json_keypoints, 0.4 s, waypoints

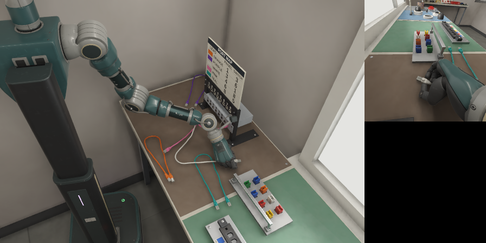R -109 -671 819, -4 -52 -85, -99 11 -2, 7, tips 17 31 107, 18 63 108, 6 43 74, -10 40 66, -21 39 59. Base. Camera -835 -306 1908, 67 -12 -73, -18 -98 0
{"arm": {"points": [-104.6, -608.4, 921.5, -96.0, -672.5, 819.6, -122.9, -669.7, 819.1], "thumb": [17.5, 31.2, 106.7], "index": [17.7, 63.0, 107.8], "middle": [5.9, 43.4, 74.0], "ring": [-9.8, 40.3, 66.2], "little": [-21.3, 39.1, 59.3]}, "base": [0.0, 0.0, 0.000]}

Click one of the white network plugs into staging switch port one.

{"arm": {"points": [-104.3, -607.4, 920.8, -98.6, -671.3, 818.8, -119.4, -669.1, 818.4], "thumb": [17.5, 36.2, 106.7], "index": [18.7, 58.0, 107.8], "middle": [5.8, 43.5, 74.0], "ring": [-9.9, 40.5, 65.8], "little": [-20.6, 39.1, 59.1]}, "base": [0.0, -0.2, 0.000]}
